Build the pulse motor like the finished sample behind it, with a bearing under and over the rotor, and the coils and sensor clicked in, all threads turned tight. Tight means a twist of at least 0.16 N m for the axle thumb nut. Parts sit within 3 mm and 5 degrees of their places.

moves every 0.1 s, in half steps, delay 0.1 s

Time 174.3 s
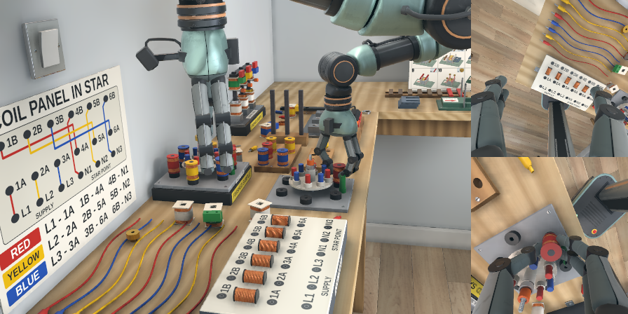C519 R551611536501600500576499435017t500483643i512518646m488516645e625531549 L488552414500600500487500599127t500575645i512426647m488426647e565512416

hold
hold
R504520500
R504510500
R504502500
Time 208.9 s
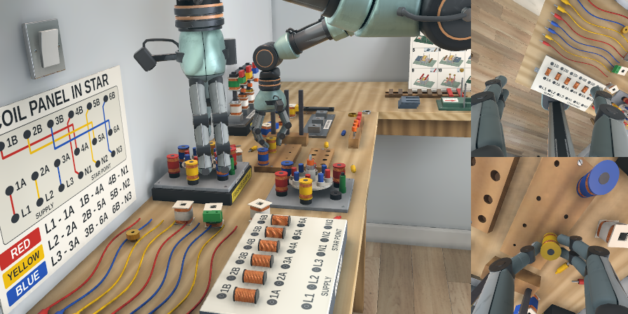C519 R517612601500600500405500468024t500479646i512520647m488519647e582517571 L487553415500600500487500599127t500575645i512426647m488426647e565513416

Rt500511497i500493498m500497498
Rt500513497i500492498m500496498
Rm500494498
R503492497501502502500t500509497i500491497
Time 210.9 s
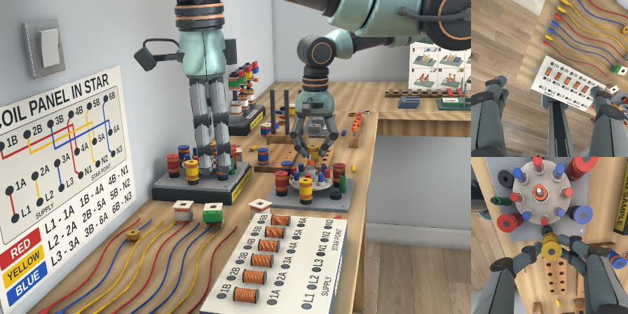C519 R540603549498600501406498534020t500482645i512520647m488518646e617525564 L487553415500600500487500599127t500575645i512426647m488426647e565513416

R505506496500504500500
R502500499
hold
hold
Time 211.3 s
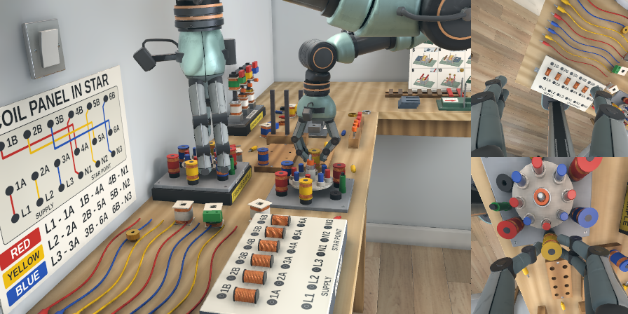C519 R540605548498600501407498536020t500482645i512520647m488518646e617527561 L487553415500600500487500599127t500575645i512426647m488426647e565512417

R502502499498500501500t500523489i500479492m500483493
R504508499t500536478i500468485m500472486
R504514499t500541472i500464481m500467483
R504518499i500463480
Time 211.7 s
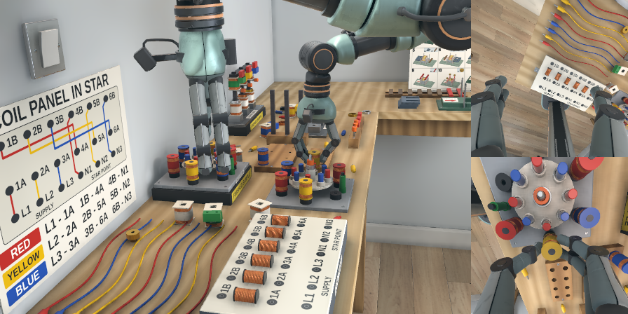C519 R540606548498600500407498536018t500483645i512519647m488517646e617527561 L487553415500600500487500599127t500575645i512426647m488426647e565513417

R504520499m500468483
R502520499
R502520499t500539473
R502522499
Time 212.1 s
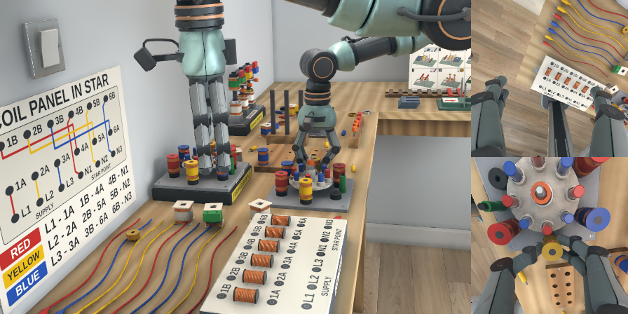C519 R540610548498600500407498536017t500484644i512519646m488517645e617528559 L487553415500600500487500599127t500575645i512426647m488426647e565513417

R502526499
R502530499t500539473i500464482m500468484
hold
hold
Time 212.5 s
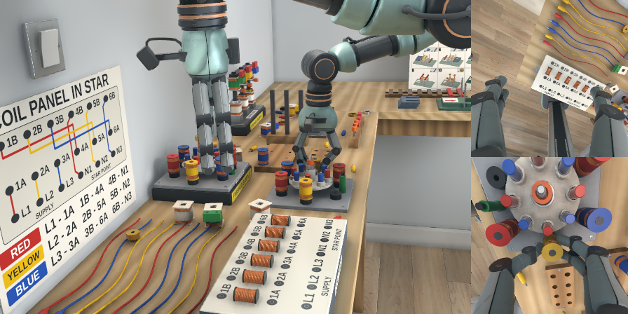C519 R540611548497600501407496536017t500484643i512519646m488517645e617528558 L488552414500600500487500599127t500575645i512426647m488426647e564512416

R502520499
R502510499
R502502499
R502494499
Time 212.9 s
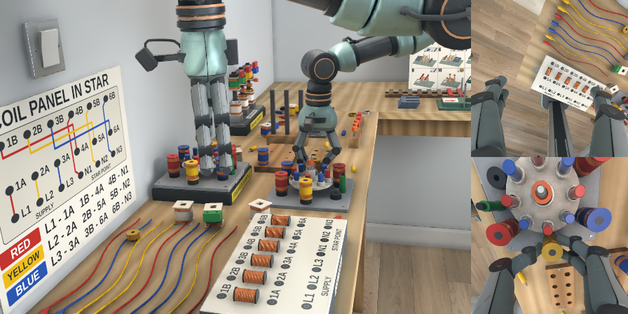C519 R540611548497600501407497536017t500484643i512519646m488517645e617528558 L487553414500600500486500599127t500575645i512426647m488426647e564512416

R502492499
hold
R501494497
hold
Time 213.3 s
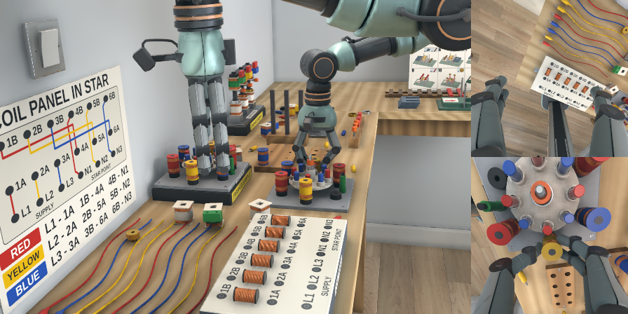C519 R540610548498600500407498536017t500484644i512519646m488517645e617528559 L487553415500600500486500599127t500575645i512426647m488426647e565513416

Rt500532482i500472488m500475489
R501496497t500512495i500490497m500491497
R501498497t500499500i500501500m500501500
Rt500498500i500502500m500502500
Rt500498500i500503500m500503500
R502494499t500497500i500504500m500504500
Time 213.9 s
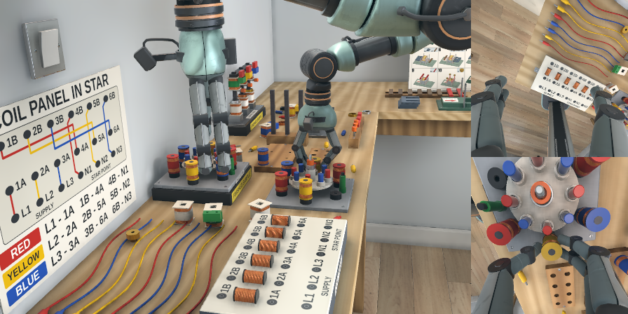C519 R540610548498600500407498536022t500481644i512521647m488519646e617528559 L487553415500600500487500599127t500575645i512426647m488426647e565512417

R502486499t500493500i500506499m500507500
R502474499500496500500t500492501i500505500
R499466503500490500500t500495501i500503500m500504501
R490466513500482500500
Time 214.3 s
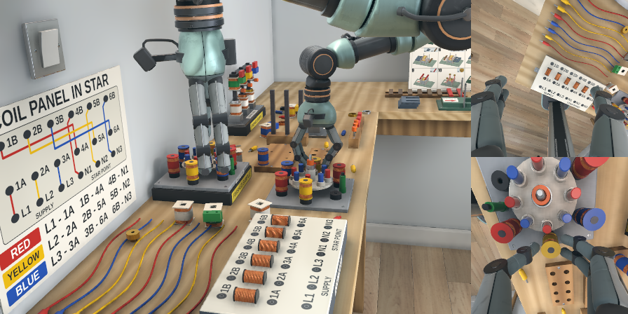C519 R540608548498600500406498535034t500475645i512526646m488525646e617527560 L487553415500600500487500599127t500575645i512426647m488426647e565512417

R479472523499476498500t500499500
R464482534501470497500
R454490542502468499500
R448494549500466500500
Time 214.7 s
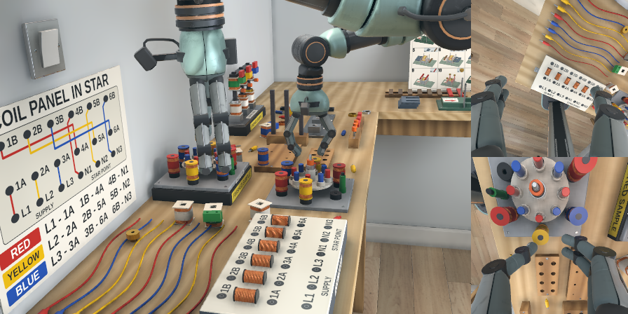C519 R537602552498600500403498522038t500472645i512527647m488527647e613525566 L487553415500600500486500599127t500575645i512426647m488426647e565513416

R447496551500466500500
R447498551500466500500
R448498549500466500500
R448500549502464499500
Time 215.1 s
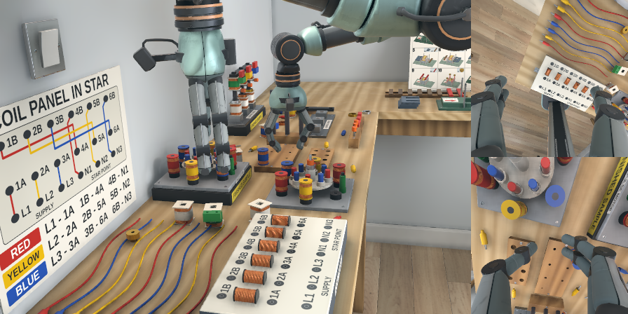C519 R524602564499600499400499494038t500472645i512527647m488527647e602523568 L487553415500600500486500599127t500575645i512426647m488426647e565513416

R449502546503466501500
R459508538503468501500
R471514529502472499500
R484514515500478500500
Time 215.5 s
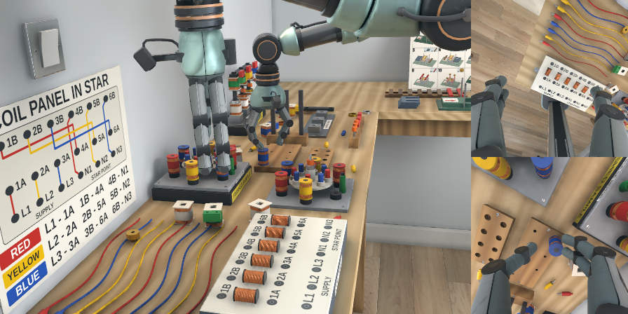C519 R513603573500600500405500470038t500472645i512527647m488527647e590523567 L487553415500600500487500599127t500575645i512426647m488426647e565513417

R493512505501486502500
hold
hold
hold
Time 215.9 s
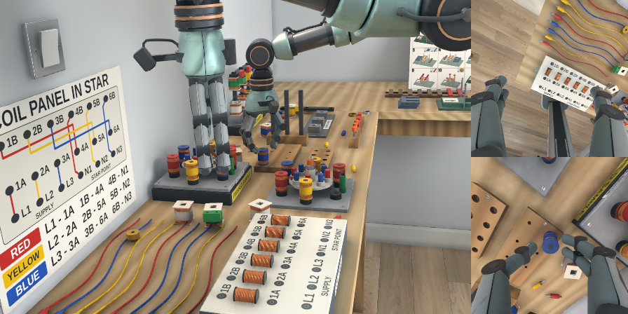C519 R510606576500600500409500459038t500472645i512527647m488527647e586523565 L487553415500600500487500599127t500575645i512426647m488426647e565513417

hold
R501504502
R499512503
R500516500
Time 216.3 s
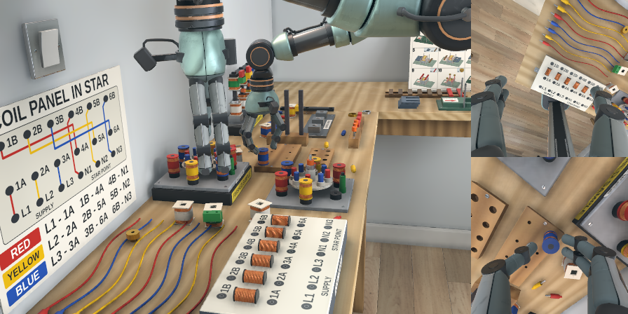C519 R510607576500600500409500459038t500472645i512527647m488527647e586523565 L487553415500600500487500599127t500575645i512426647m488426647e565513417

R500518500
R502516499
R502510499
R502504499
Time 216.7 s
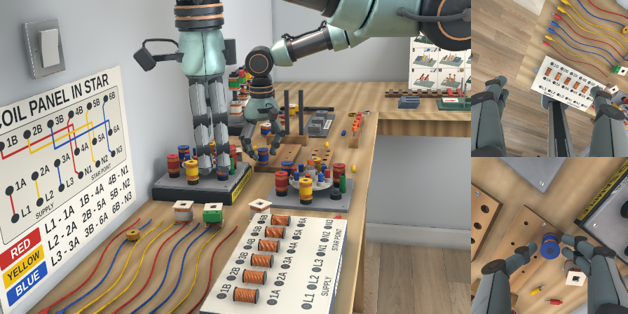C519 R510611576500600500409500459038t500472645i512527647m488527647e584523563 L487553415500600500487500599127t500575645i512426647m488426647e565513417

hold
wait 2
Rt500504500i500495500m500495500
hold
Rt500504500i500495500m500495500
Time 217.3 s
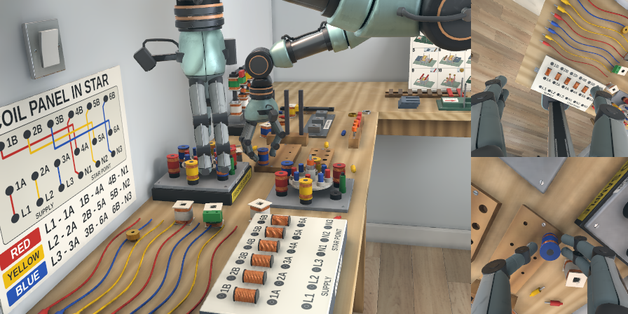C519 R510612577500600500409500459034t500474645i512525647m488525647e583524562 L487553415500600500487500599127t500575645i512426647m488426647e565513417

Rt500504500i500495500m500495500
Rt500504500i500495500m500495500
Rt500504500i500495500m500495500
Rt500504500i500495500m500495500
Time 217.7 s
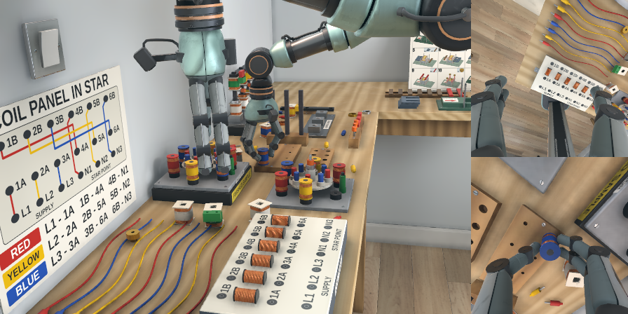C519 R510612577500600500409500459024t500478645i512520647m488519647e583524562 L487553415500600500487500599127t500575645i512426647m488426647e565513417

Rt500499500i500500499m500498500
Rt500504499i500496499m500496499
Rt500509497i500493497m500493497
Rt500514495i500490497m500490496
Rt500511496i500492497m500492497
R503492497t500509497i500493498m500493498
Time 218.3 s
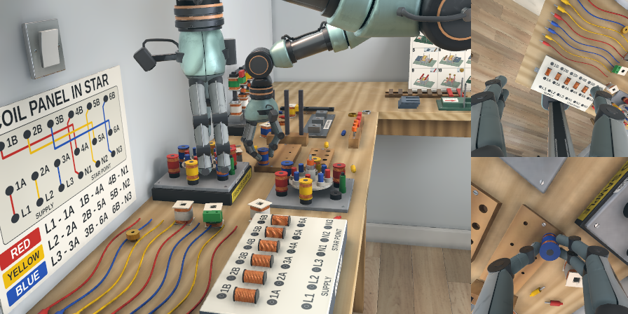C519 R510612577500600500409500459021t500480645i512518646m488517647e583524562 L487553415500600500486500599127t500575645i512426647m488426647e565513417

R503486497500498500500
R509476496500496500500
R520462492500492500500
R539454484500486500500
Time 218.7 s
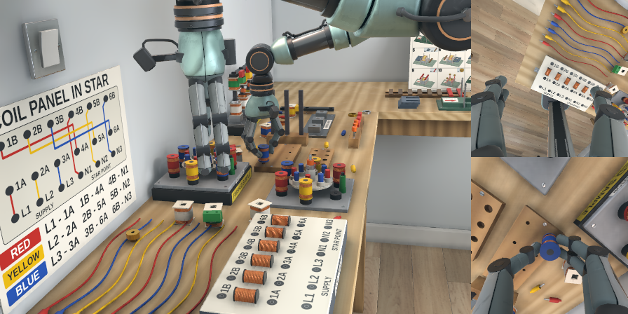C519 R511609576500600500409500457021t500480645i512518646m488517647e585523563 L487553415500600500487500599127t500575645i512426647m488426647e565513417

R557448475500480500500
R574446468500476500500i500492498
R578448464500476500500t500511497m500491497
R584450462500476500500t500512496i500490497
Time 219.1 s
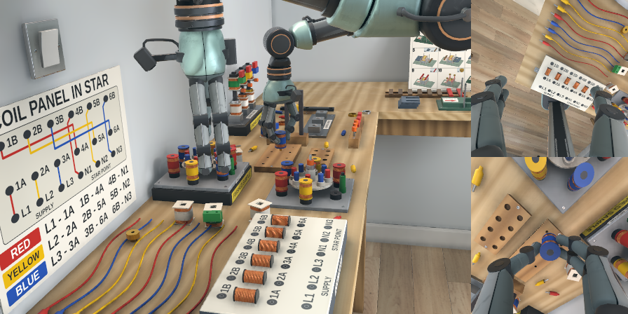C519 R523598571499600500417500444021t500480645i512518647m488517647e599520572 L487553415500600500487500599127t500575645i512426647m488426647e565513417

R586450461498476501500t500513495m500490496
R586450457497476499500
R580456453497476499500
R575466444499476498500
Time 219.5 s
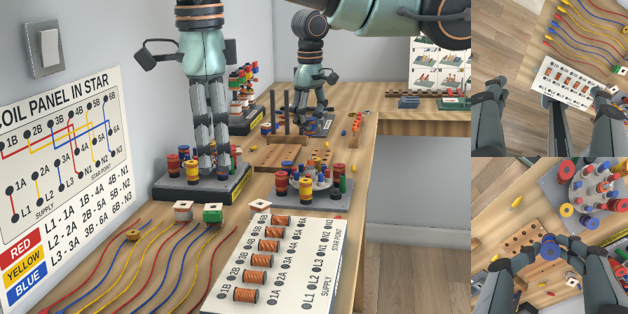C519 R541588563499600500428499431020t500480645i512518647m488517647e612507586 L487553415500600500486500599127t500575645i512426647m488426647e565513416

R568476434500476500500
R551486422498476501500
R533494411497476499500
R509498410500478500500
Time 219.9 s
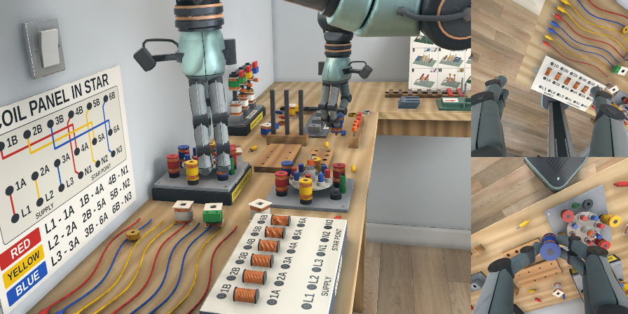C519 R553584548499600499442499419020t500480645i512518647m488517647e621504587 L487553415500600500486500599127t500575645i512426647m488426647e565512416

R490498409500478500500
R478500412500478500500
R473508416500476500500
R476522423500476500500
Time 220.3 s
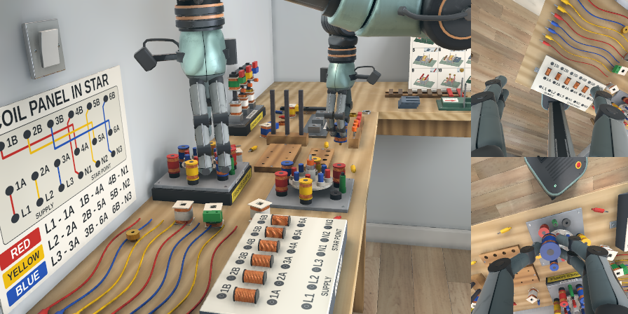C519 R551585530499600499456498410020t500480645i512518647m488517647e628526558 L487553415500600500487500599127t500575645i512426647m488426647e565512416

R484544444500476500500
R493562466500476500500
R499570486498478501500
R501568497498482501500
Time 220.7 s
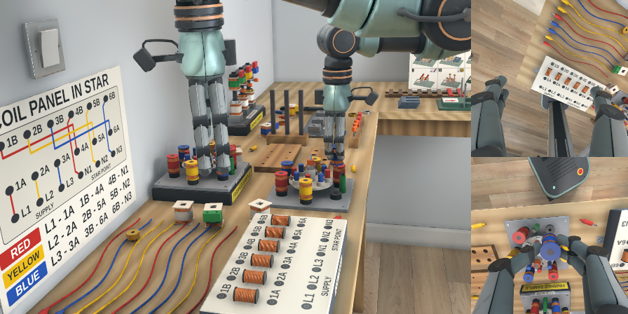C519 R547595519500600499472499404020t500480645i512518647m488517647e626534534 L487553414500600500486500599127t500575645i512426647m488426647e565513416

R501550502500488500500
R501526502501492502500
R502508499
hold
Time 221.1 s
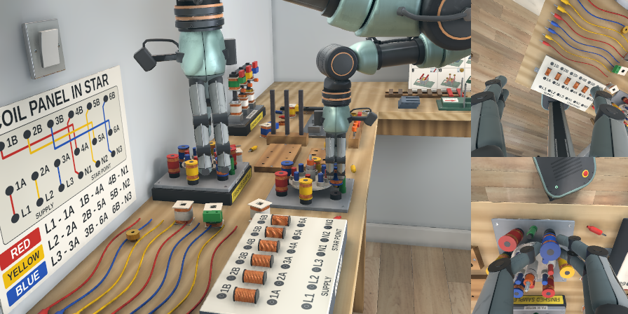C519 R547605519500600498481498402020t500480645i512518647m488517647e625535532 L487553415500600500487500599127t500575645i512426647m488426647e565513417

hold
hold
R500504500499500498500t500516494i500486495m500487495
R500510500t500529485i500476489m500476489
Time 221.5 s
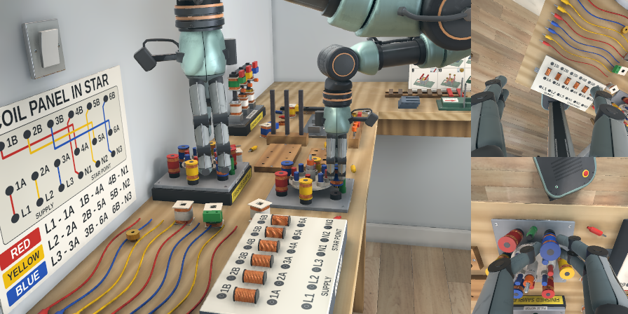C519 R547605519500600498481498402020t500480645i512518647m488517647e626534532 L487553415500600500487500599127t500575645i512426647m488426647e565513416

R500514500t500540473i500466482m500466482
R500518500t500540473
R502520499t500540473i500466481m500466481
R502520499t500539474
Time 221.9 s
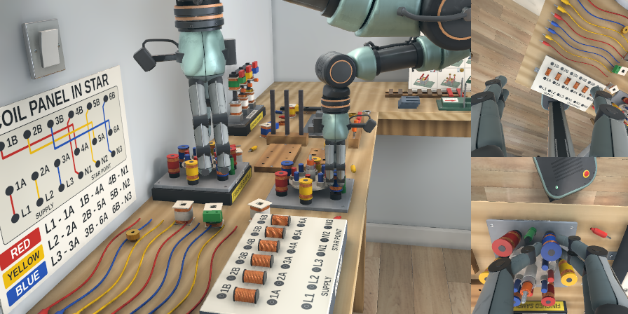C519 R547609519501600498481498402018t500482644i512517646m488517646e624535532 L487553415500600500487500599127t500575645i512426647m488426647e565513416

R502520499i500465481
R502522499
R504528499
R504530500
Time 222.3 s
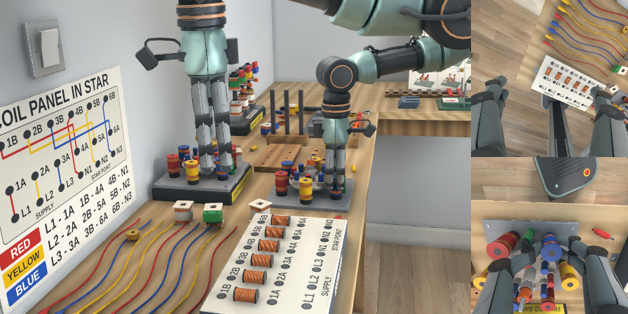C519 R547611519500600498481498402017t500482643i512517646m488516646e623535531 L488552414500600500487500599127t500575645i512426647m488426647e565512416

R503530501i500467483
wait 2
R504520500
R504510500
R503502501
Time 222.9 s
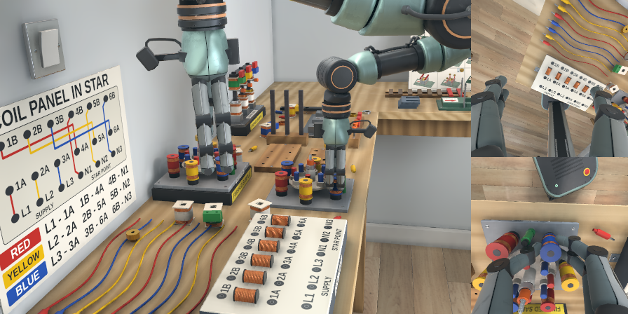C519 R547611519499600498481498402017t500482643i512517645m488515645e623535532 L488553414500600500487500599127t500575645i512426647m488426647e564512416

R504494499
R504492499
hold
hold
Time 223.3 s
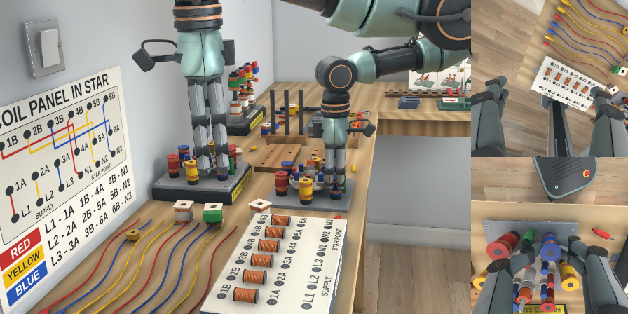C519 R547611519501600498481498402018t500482643i512517646m488516646e624535531 L487553415500600500486500599127t500575645i512426647m488426647e564513416

hold
R502496499t500532483i500474488m500474488
R502498499t500512496i500491497m500490497
Rt500499500i500501500m500501500
Rt500498500i500502500m500502500
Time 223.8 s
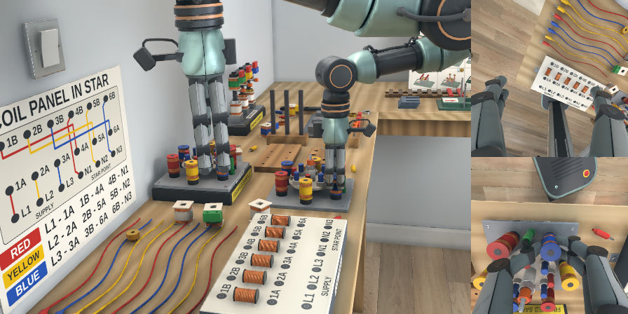C519 R547611519500600498481498402019t500481644i512517646m488516646e624535532 L487553415500600500487500599127t500575645i512426647m488426647e565513417

R502492499t500497500i500503500m500503500
R502484499t500497500i500504500m500503500
R497468499500502500500t500493501i500508500m500508500
R488454498i500506500
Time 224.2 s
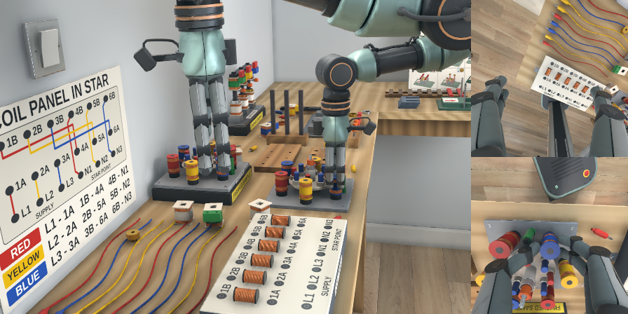C519 R547609519500600498481498402026t500477644i512521646m488520646e624535531 L487553415500600500487500599127t500575645i512426647m488426647e565512416

R467444494500504500500t500497501
R446444489502508499500
R424454483502508499500
R412466479503508501500
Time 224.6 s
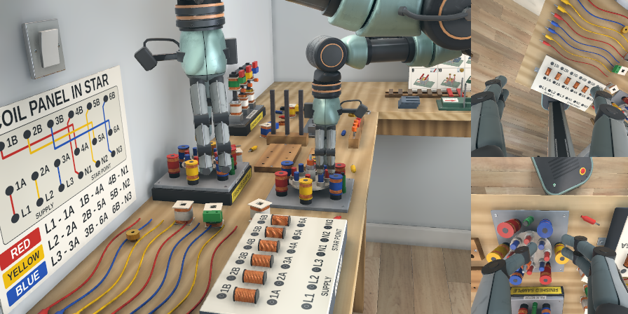C519 R540598518500600498477498403037t500472645i512526646m488527647e618536531 L487553415500600500487500599127t500575645i512426647m488426647e565512416

R415484482503508501500t500499500
R427500484503508501500
R455510490
R478510494500502500500
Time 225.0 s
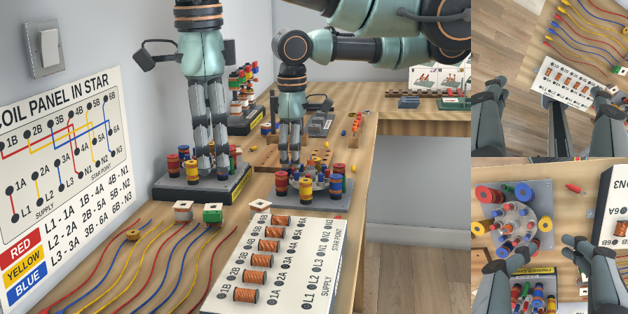C519 R522595514500600500472500404038t500472645i512526646m488527647e601537525 L487553414500600500486500599127t500575645i512426647m488426647e565513417

R493506499
hold
hold
hold
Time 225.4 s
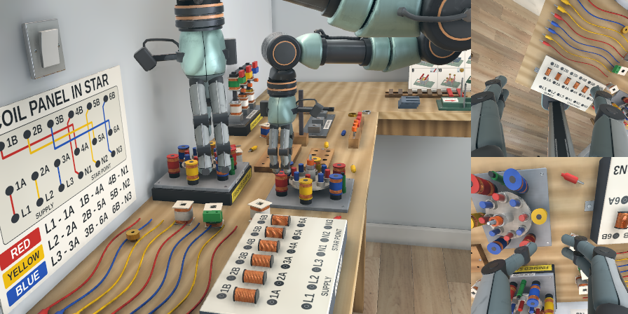C519 R519596513500600500471500404038t500472645i512526646m488527647e598537524 L487553415500600500487500599127t500575645i512426647m488426647e565513417

hold
hold
hold
R504500500
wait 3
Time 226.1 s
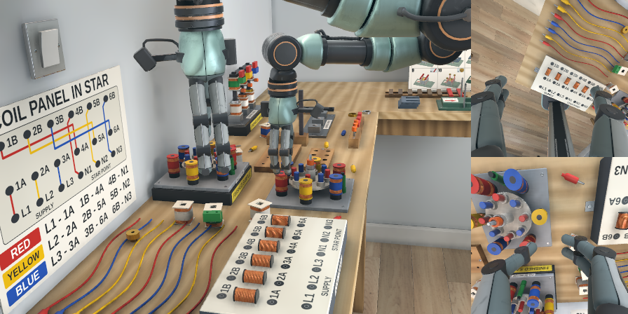C519 R519597514500600500471500404038t500472645i512526646m488527647e598537524 L487553415500600500487500599127t500575645i512426647m488426647e565513417

B503498502
B512494510
B526488520
B539483529
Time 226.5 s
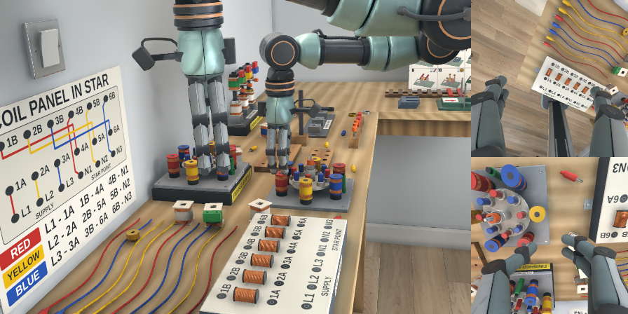C519 R516596512500600500473500404038t500472645i512526646m488527647e595537524 L486552413500600500485500599127t500575645i512426647m488426647e563513417

B548479536
B553477540
B555476541
B550479537
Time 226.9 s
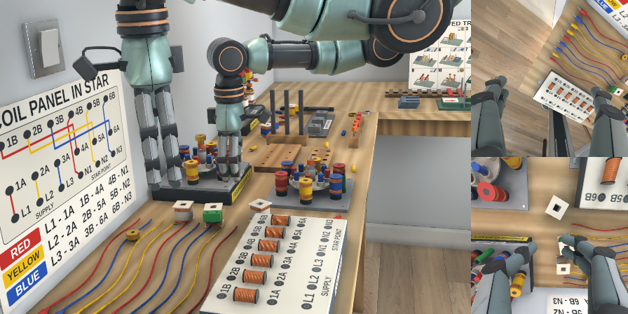C519 R488597505500600500484500401038t500472645i512526646m488527647e569537526 L469553403500600500474500597127t500575645i512426647m488426647e548512415

B541483531
B530487524
B517492514
hold
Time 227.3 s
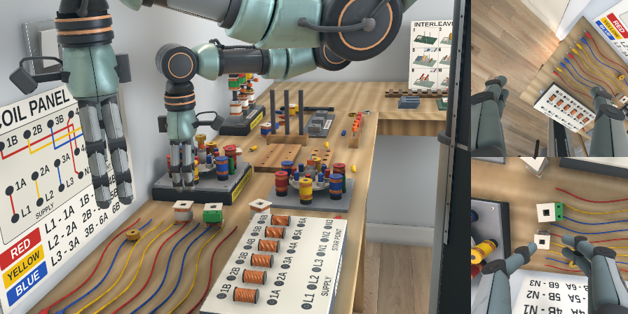C519 R468597497501600500492500400038t500472645i512526646m488527647e545537525 L457553394500600500466500594127t500575645i512426647m488426647e535513413

hold
hold
hold
hold
